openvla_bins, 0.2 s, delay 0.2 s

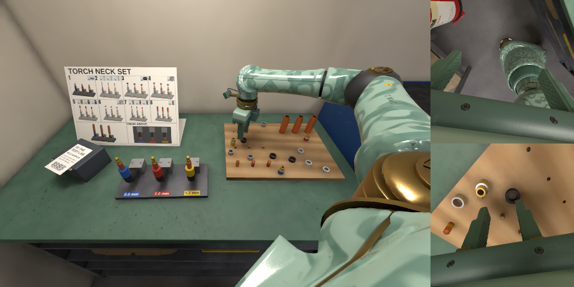R 106 -40 675, 2 73 69, 51 -60 62, 37. L -409 187 116, 0 72 69, 77 -45 46, 110. Base. Head -40 44. Camera 514, 0 -72 -69

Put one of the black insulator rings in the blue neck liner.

129 130 131 128 128 128 86 128 128 128 128 128 128 255 128 128 128 128 128
